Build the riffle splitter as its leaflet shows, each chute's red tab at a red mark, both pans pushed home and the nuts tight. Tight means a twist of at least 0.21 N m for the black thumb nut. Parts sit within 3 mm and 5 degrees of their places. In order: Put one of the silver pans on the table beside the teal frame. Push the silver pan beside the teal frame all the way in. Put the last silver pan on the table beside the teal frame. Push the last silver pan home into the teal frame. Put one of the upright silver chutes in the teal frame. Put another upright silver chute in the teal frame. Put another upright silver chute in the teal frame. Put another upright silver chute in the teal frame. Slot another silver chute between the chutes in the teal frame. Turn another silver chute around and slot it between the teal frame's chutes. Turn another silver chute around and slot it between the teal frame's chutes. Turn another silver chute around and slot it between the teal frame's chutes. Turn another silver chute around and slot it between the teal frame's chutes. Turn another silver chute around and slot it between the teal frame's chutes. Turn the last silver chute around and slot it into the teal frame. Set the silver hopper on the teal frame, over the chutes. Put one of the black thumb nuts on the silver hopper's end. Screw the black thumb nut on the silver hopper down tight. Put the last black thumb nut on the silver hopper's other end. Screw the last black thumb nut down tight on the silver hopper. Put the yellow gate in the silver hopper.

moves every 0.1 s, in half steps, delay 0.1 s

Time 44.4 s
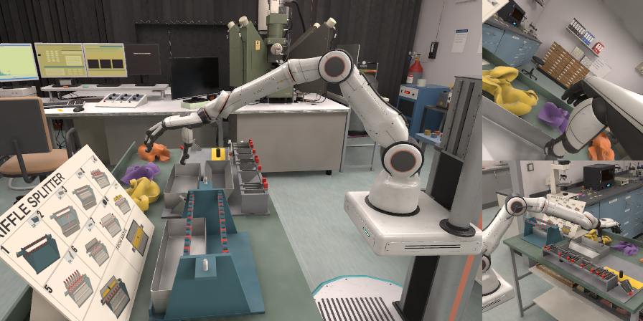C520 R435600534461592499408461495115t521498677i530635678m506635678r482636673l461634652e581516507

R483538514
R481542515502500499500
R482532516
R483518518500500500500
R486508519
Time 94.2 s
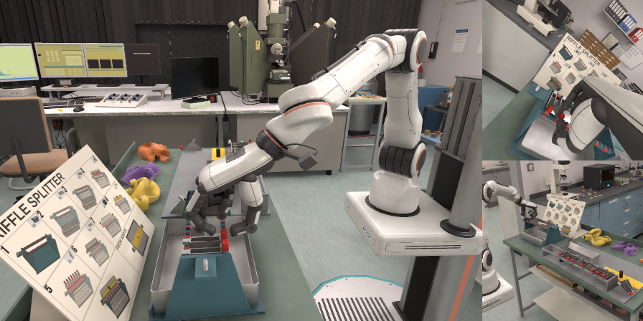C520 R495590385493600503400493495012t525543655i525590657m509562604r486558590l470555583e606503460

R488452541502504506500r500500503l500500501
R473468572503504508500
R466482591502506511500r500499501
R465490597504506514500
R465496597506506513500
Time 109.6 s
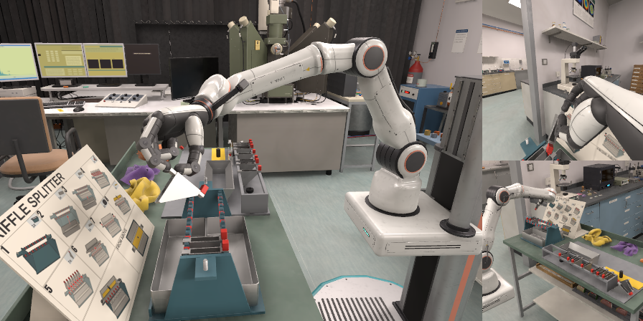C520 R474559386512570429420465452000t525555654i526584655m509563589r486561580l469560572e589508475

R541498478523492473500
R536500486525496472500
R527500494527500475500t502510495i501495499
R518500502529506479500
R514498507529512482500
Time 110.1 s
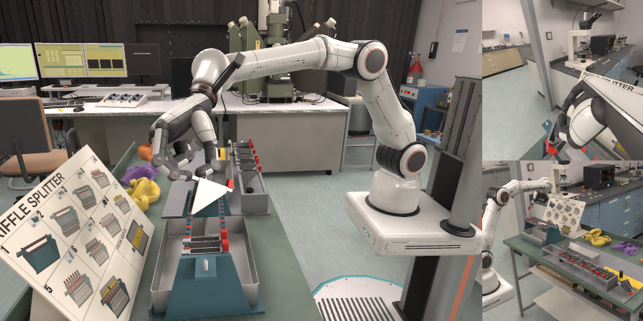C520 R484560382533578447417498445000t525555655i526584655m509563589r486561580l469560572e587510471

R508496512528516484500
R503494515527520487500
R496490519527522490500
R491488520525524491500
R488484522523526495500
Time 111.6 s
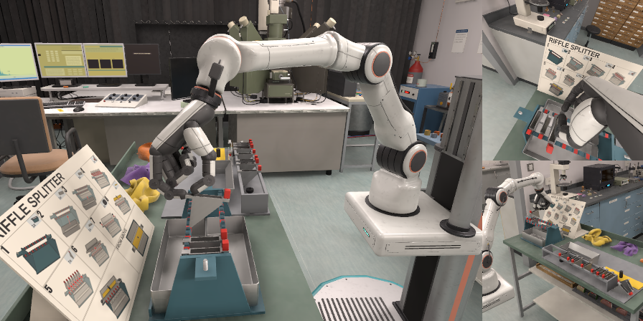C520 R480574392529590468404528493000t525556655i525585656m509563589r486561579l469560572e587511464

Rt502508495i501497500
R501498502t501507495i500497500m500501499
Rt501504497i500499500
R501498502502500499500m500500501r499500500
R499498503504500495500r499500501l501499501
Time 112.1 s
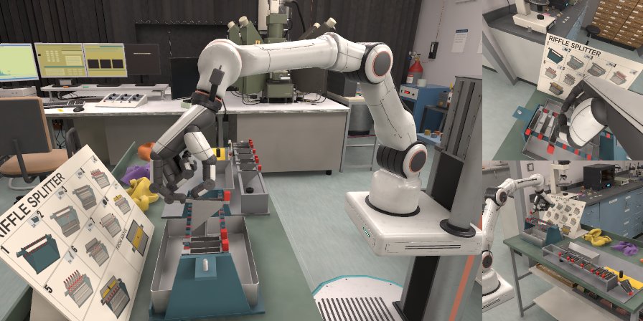C520 R480576392529590468404528493000t525555654i525586657m509564588r486561579l469560572e588511464

R498498504508498490500
R496500505515496486500t501505497i500497499
R495500503515496483500t501506497i501496499
R497502502512496485500t501507496i501495498m500500499r500500499
R499502503508498490500
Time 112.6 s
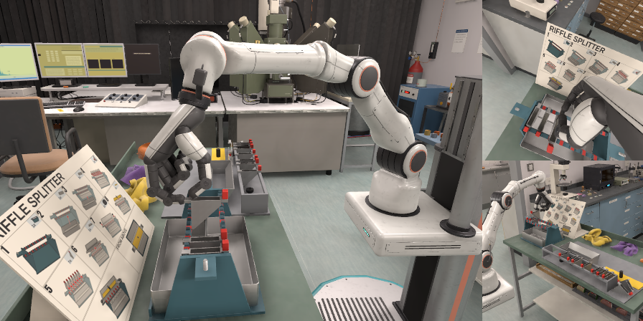C520 R479576393539589478408539494000t525556654i525586656m509564590r485561580l469559573e579519459

R504504502t502509495i501494498
R504510502t501507496i500496499l500501499
R504522502t501504497i500499500
R501532502
R499544503m500500501l501499501
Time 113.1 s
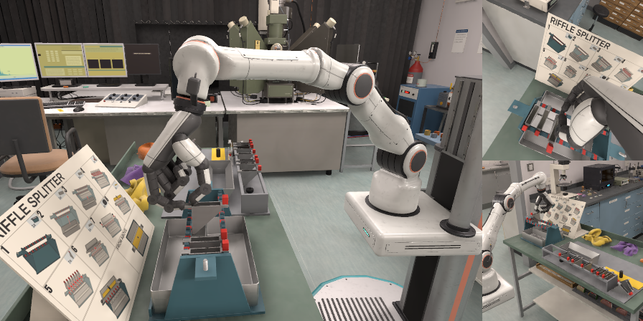C520 R479580393542589480409542495000t525555654i525586656m509564589r485561579l468560572e575524457

R498548501500500500500t501505497i500497500
R498540501t501506497i500496499
R497528502m500500499
R497520502l500501500
R499518503t501504498i500498500
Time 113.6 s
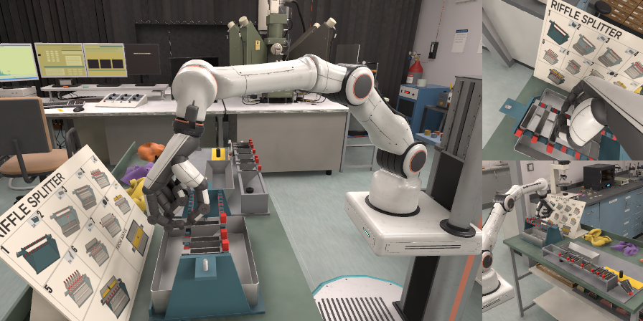C520 R478591393543588480410542495000t525555654i525585656m509564589r485561580l469559573e575524457

R501514502l501500500
R501508502m500500501
R502504503
Rt501505497
Rt501506496
Rt501507496i501497499
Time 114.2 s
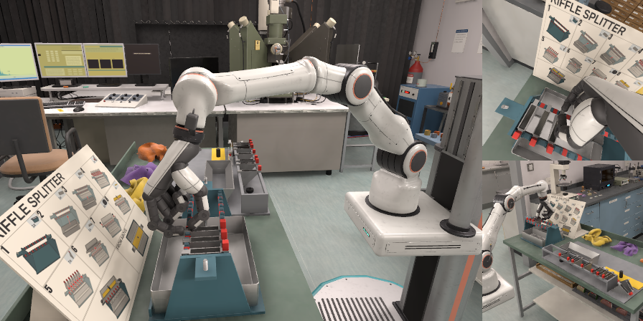C520 R478594393542589480409542495000t525555654i525585656m509564590r485561580l469559572e575524457

Rt500505497i500498499
Rt500501500i500499500
Rt500499500i500501500l500500501
Rt500498500i500502500l500500501
Rt500498500i499503500l501500500
Rt500497500i499503500l501500500
R503498501t500490500i499506500m500499504r500499502l500499502
Rt500488500i500503500m500499508r500498506l501496504
Rt500493500i500500501m500500508r500499505l502497505
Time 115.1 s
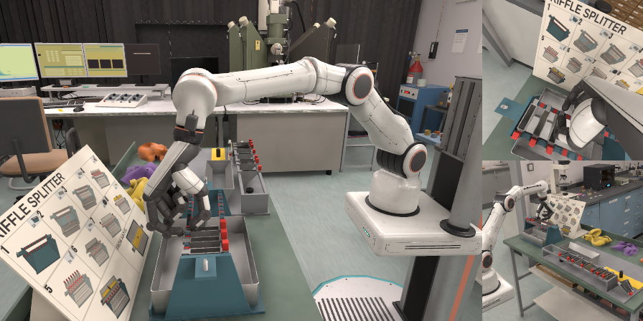C520 R478595393542588480410542495006t525550654i525590656m509563591r486560580l468559573e575524457

Rm499500508r500498508l502497505
R499492503i500499500m499499507r500498507l501500507
R493480507m500500503r500499507l500501505
R492468517t500499501i500501500m500500503r500500503l500501503
R498464537501500502500r500500502
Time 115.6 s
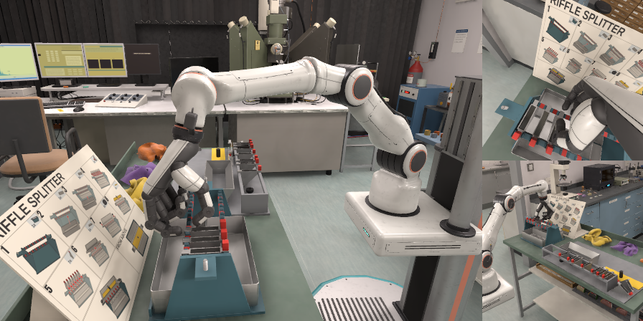C520 R477593393542588480409542495012t525542654i525591657m509562603r486557592l470555583e574525457

R508464559502500503500l501500501
R518466583502498506500m500500501
R524470596502498506500
R528474606503500505500
R527482609504500507500
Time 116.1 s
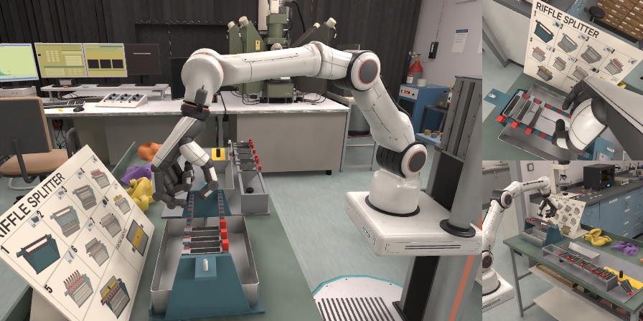C520 R479584411539590482408539495014t525541655i525592657m509562605r486557594l470556584e582514466

R529488610505498508500
R527492609504498507500
R526494610506498506500
R526496607506498506500
R527496609506500506500
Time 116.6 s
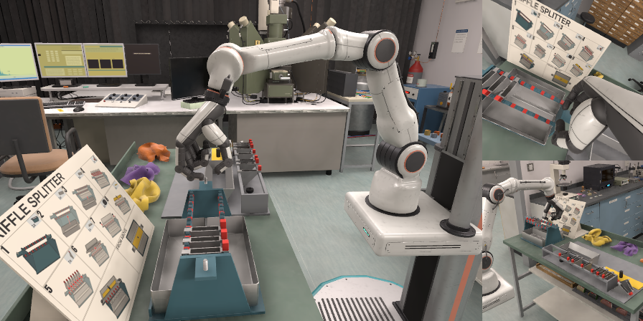C520 R486582440533593484405532495014t525541655i525592657m509562605r486557594l470556584e598503478

R526496607504500507500
R526498607504498507500
R528498606504498507500
R528498606506500506500
R526498607506500506500
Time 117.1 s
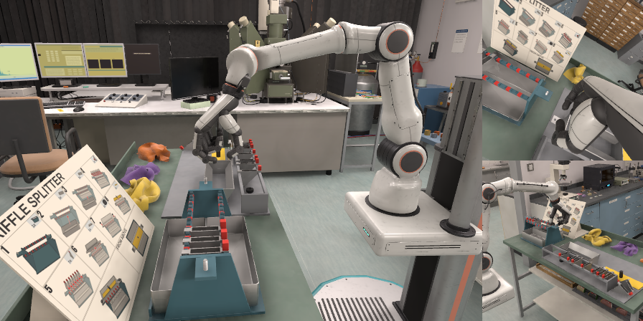C520 R493582470526596487403526495014t525541655i525592657m509562605r486557594l470556584e611497486

R527498609504498507500
R526498607504498507500
R526498607506500506500
R527498609506500506500
R527498609504500507500
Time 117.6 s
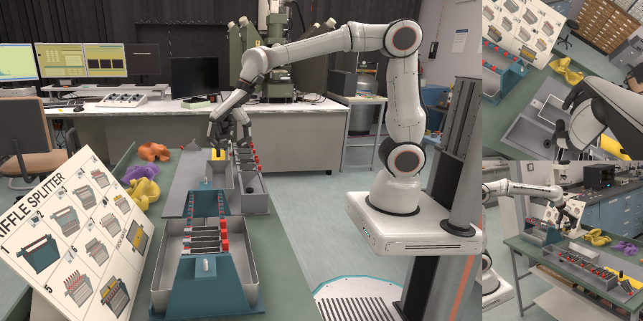C520 R500582499520598491402519495014t525541655i525592657m509562605r486557594l470556584e619496490

R528498606504498507500
R528498606506498506500
R528500606506500506500
R525502605504500507500
R525502605504500507500
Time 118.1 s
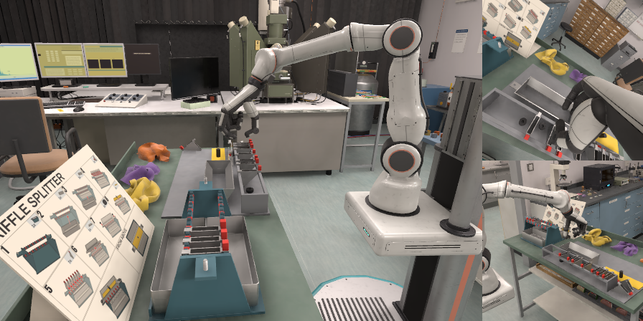C520 R507582529513599494401512495014t525541655i525592657m509562605r486557594l470556584e622495493

R526506607504500507500
R527510604504500507500
R526520602504500507500
R525530601506500506500
R524544596505500504500
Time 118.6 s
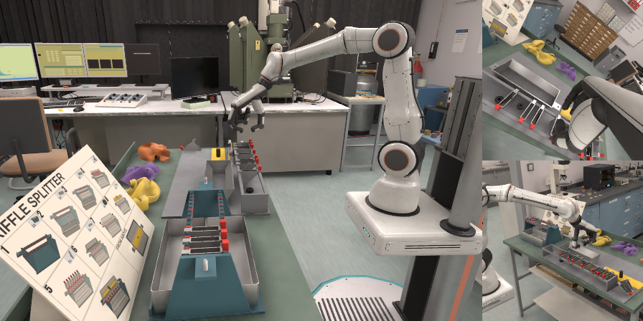C520 R513584557506600497400506494014t525541655i525592657m509562605r486557594l470556584e619497500

R523554587503500505500
R520556575503500505500
R515552560503500505500
R510544537505500504500
R505532516
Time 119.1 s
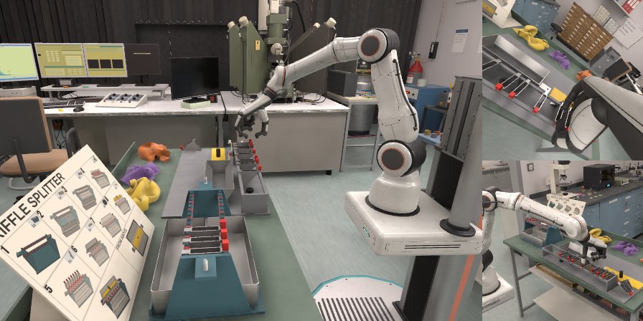C520 R519598580501600499400501494014t525541655i525592657m509562605r486557594l470556584e613501513

R503514501
R501502497
hold
hold
hold
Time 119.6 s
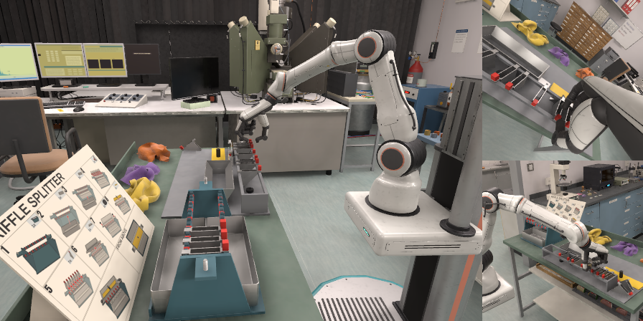C520 R519603582500600500400500494014t525541655i525592657m509562605r486557594l470556584e612502514

hold
R501498497
R500498496
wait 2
R502510499
R502522499
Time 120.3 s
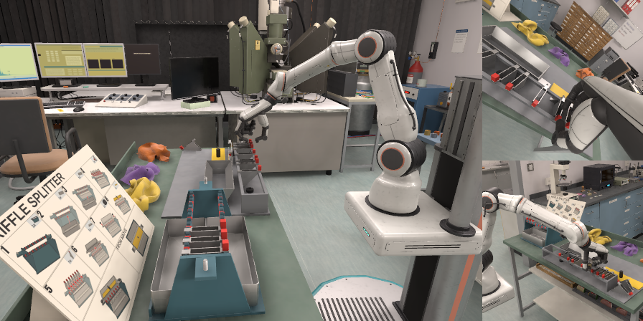C520 R519603582500600501400500494014t525541655i525592657m509562605r486557594l470556584e612502514

R502530499
R501524497497500499500
R502514499
hold
hold
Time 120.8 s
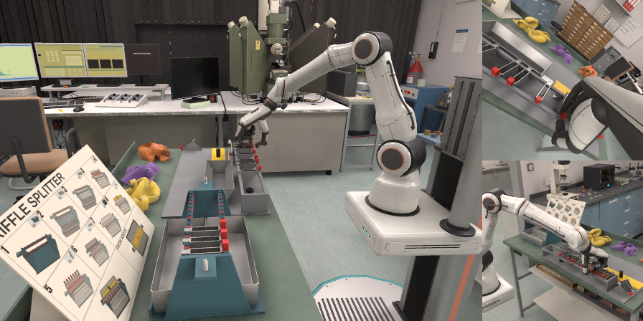C520 R519609582501600499400501494014t525541655i525592657m509562605r486557594l470556584e611503516

Rt499503500i500497500
Rt499505500i500495500
Ri501494500
Rt500503500i500494500
Rt500502500i500494500
Rt500503499i500494499
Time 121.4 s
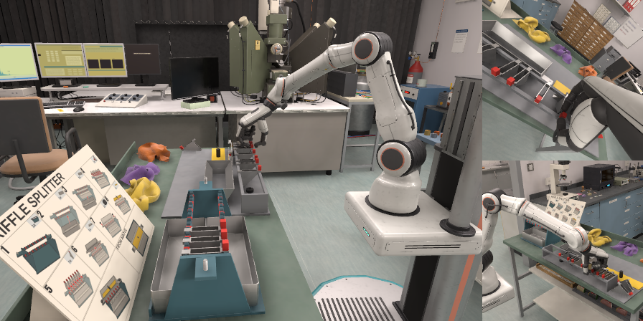C520 R519609582501600499400501494006t524546655i525586657m509562605r486557594l470556584e611503516

Rt500503499i501494499
Rt501504500i501494500
Rt500504500i500499500
Rt500502499i500498498m500500499r500500499l500500499
Rt501505497i501494496m500500496r500500496l500500496
Rt502507496i502491495m500500495l501500496
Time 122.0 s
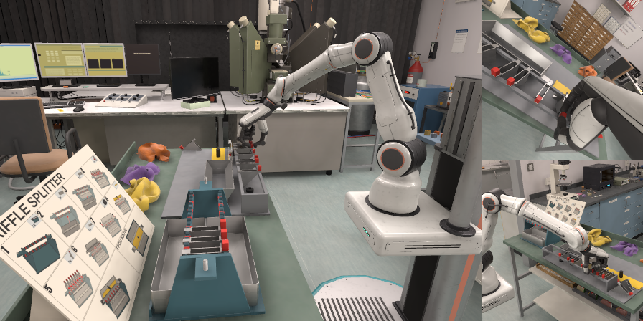C520 R519609582501600499400501494000t524550655i526580657m509562605r486557594l470556584e611503516

Rm500500495r500500496l501501496
Rt501508497i502491496m500500496r500500496l501501496
Ri501491496m500500496r500501496
Rm500500496r500501496l500501497
Rm500500496r500501496l500501497
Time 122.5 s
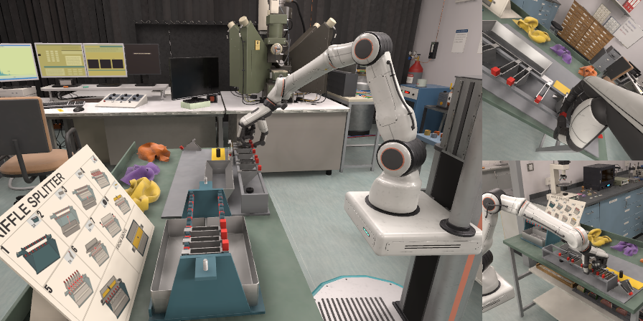C520 R519609582501600499400501494000t525551654i527578656m509562597r486557587l470557578e611503516

R501496497m500500496r500501496l500501497
R499480498m500500496r500501496l500501497
R500462500
R502438499m500501497r499502498l500501498
R501420494
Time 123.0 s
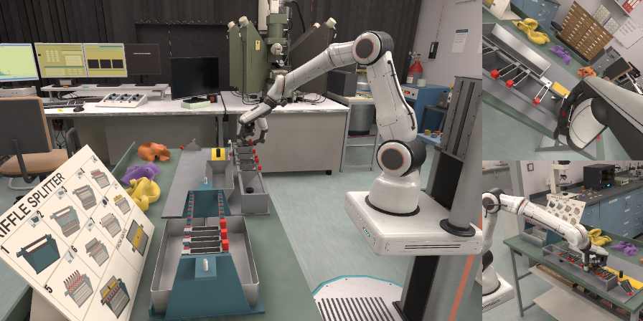C520 R519605582501600499400501494000t524551654i526578657m509562591r486559581l469559573e611502515

R498416475
R496424453
R492434429
R490442411
R489458402
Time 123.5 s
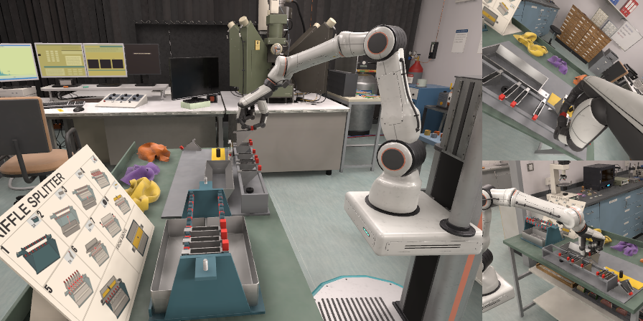C520 R517585573500600499400500494000t524551654i526578657m509563589r486560580l469559572e618498505

R488468401499498503500
R487476396
R488480393
R488486393498500501500
R487490392
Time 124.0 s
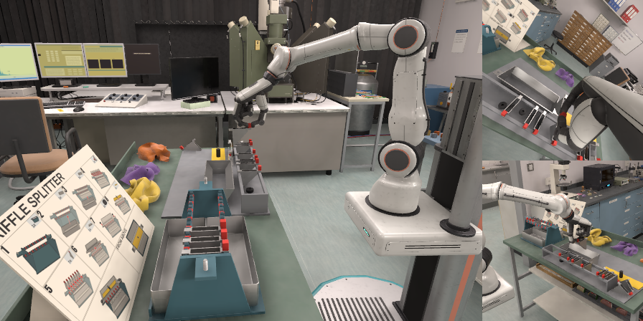C520 R514577545500600500400500493000t524551654i526578657m509563589r486560580l469559572e628495491

R488492393
R488492393499500503500
R487492396
R487492392498498504500
R487494392
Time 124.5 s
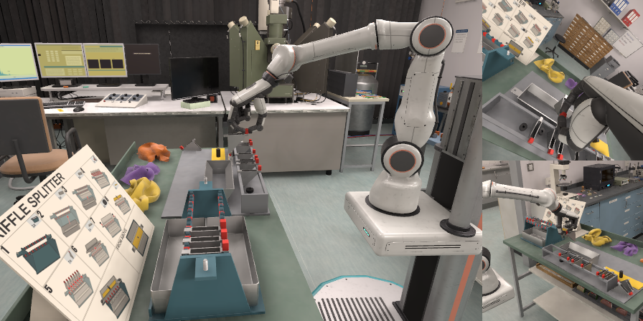C520 R510575516499600501400499494000t524551654i526578657m509563589r486560580l469559572e638494485

R489494395
R487494396
R486492394
R488494393498500504500
R487494392
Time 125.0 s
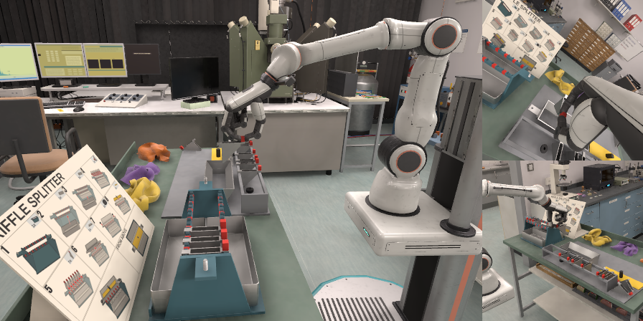C520 R506573487498600501400498493000t524551654i526578657m509563589r486560580l469559572e642495486

R488494393
R486492394
R487494392497498502500
R486494394
R487494396
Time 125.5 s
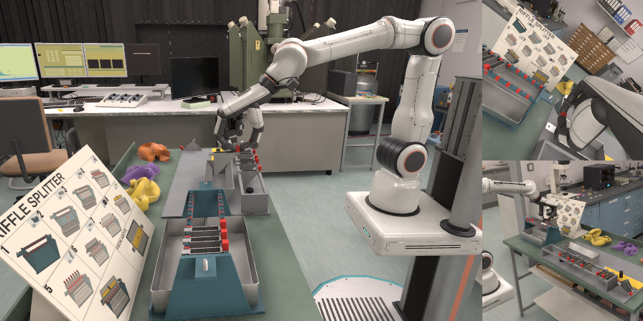C520 R502572457496600501400496493000t524551654i526578657m509563589r486560580l469559572e637494487

R488494393
R489494395499500503500
R489494395
R488492393
R487494396497498502500
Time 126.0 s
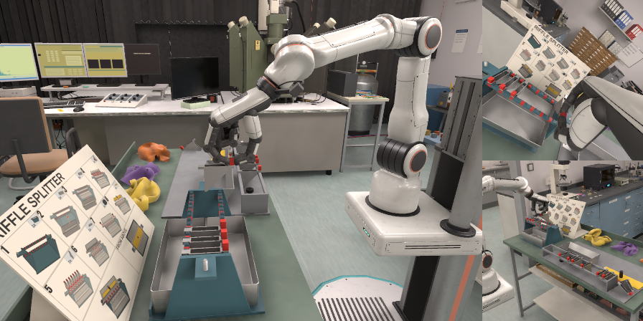C520 R498571428495600502400495494000t524551654i526578657m509563589r486560580l469559572e625495482

R488496405
R492500422
R495512448
R498522478
R501516497
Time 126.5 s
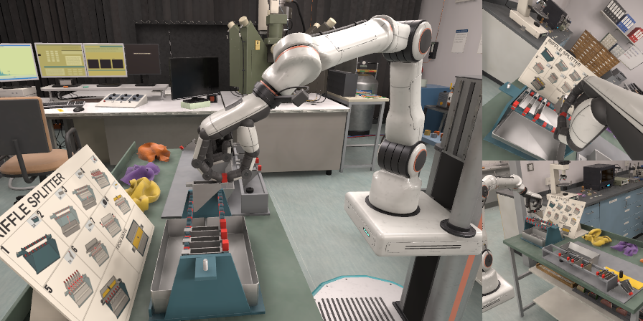C520 R495571404494600501400494493000t524551654i526578657m509563589r486560580l469559572e615498472

hold
hold
hold
hold
hold
R500496504
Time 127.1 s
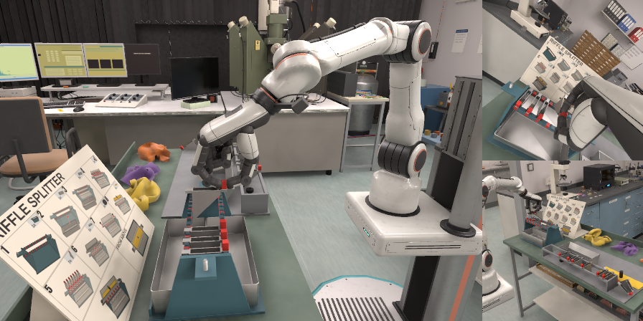C520 R495574404494600500400494493000t524551654i526578657m509563589r486560580l469559572e614498472

R502496506
hold
R502498503
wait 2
R502508503
R504520502500502500500
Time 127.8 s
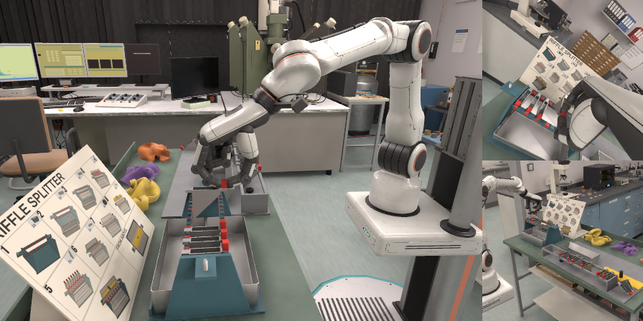C520 R495574404494600500400494493000t524551654i526578657m509563589r486560580l469559572e615498472

R504530502499502498500
R502534503
R499540503
R499546503
R497540502
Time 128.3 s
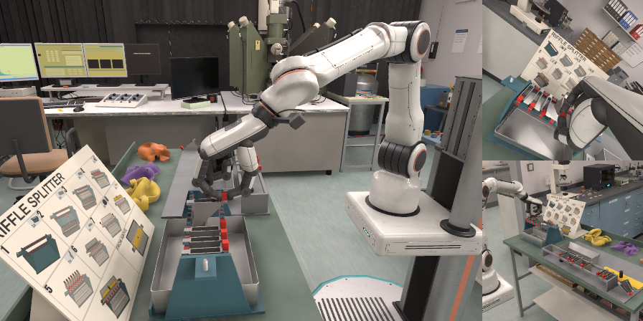C520 R495582404495600500400495494000t524551654i526578657m509563589r486560580l469559572e613498471

R497530502
R497522502
R498516501
R501512502
R503510501
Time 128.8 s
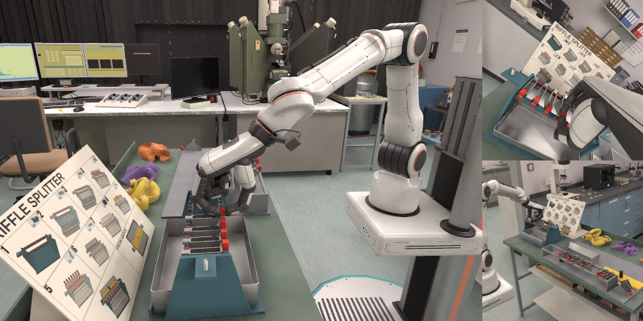C520 R493591404495600500400495494000t524551654i526578657m509563589r486560580l469559572e611499469

hold
R502500503
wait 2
Rt500506498i501493497m500501500r500501499
Rt500502499i500498499m500501500r500501500
Rt500499500i500501500m500499500r500499500
Rt500499500i500501500m500499500r500499500
Rt500498500i500502500
Rt501497500i500502500
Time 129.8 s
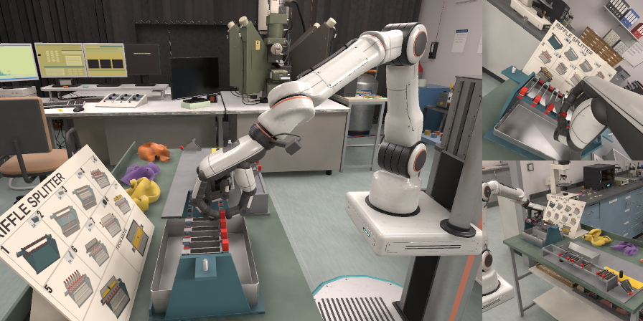C520 R494593404495600500400495494001t524549654i526580657m509563589r486560580l469559572e610499469

Rt500494501i499507500m500500503r500500502l500499502
R501498502t500494500i498511499m500499508r500499505l500499504
Rt500497500i498511500m500498510l502496506
Ri499504500m500499510r500498509l501498507
R501494502i500499500m500500507
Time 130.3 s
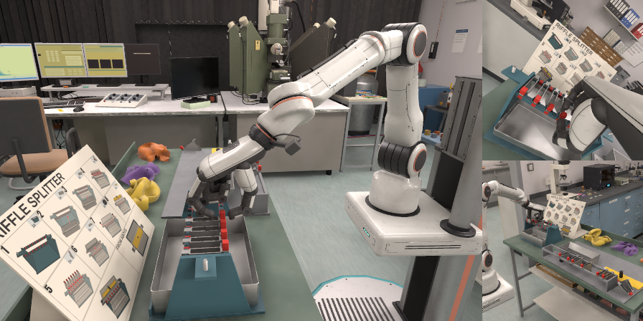C520 R494593404495600500400495494013t524543654i524592656m509561598r486558585l470556577e610499469

R502480503m500501505r500499506l500500504
R504468509t500499500i500499500
R507470533r500500502l501500502
R510484560l501500502
R513498587r500500501
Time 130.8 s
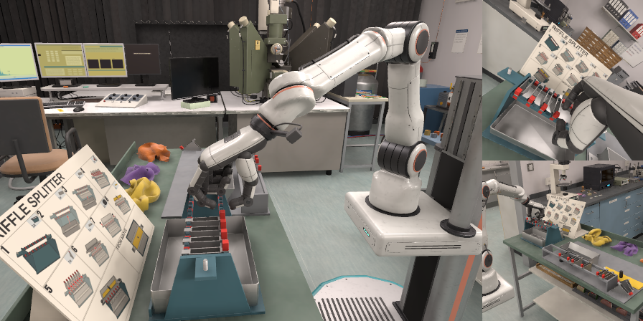C520 R494588409495600500400495494013t524542654i524591656m509562605r486557593l470556583e613498471

R514502603499500498500
R514504610l500500501
R514504613
R515506612
R515506612501502497500
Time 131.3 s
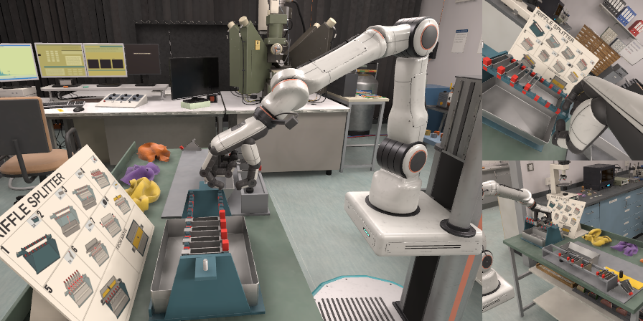C520 R498589437495600499400495493013t524542654i524591656m509562605r486557594l470556585e624495482

R514506613
R514506613
R515506612503500498500
R515504612
R514506610
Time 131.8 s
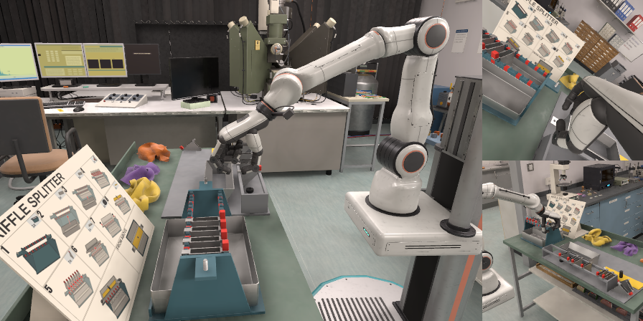C520 R502591467496600499400496494013t524542654i524591656m509562605r486557594l470556585e634494486

R515506612
R515506612
R514506613502500496500
R514508613
R515508612
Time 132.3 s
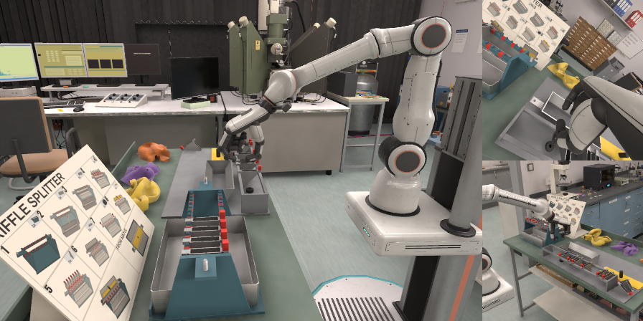C520 R506593497498600498400498494013t524542654i524591656m509562605r486557594l470556585e636494486

R515506612
R514506610
R514508613
R515508612502500496500
R514508610
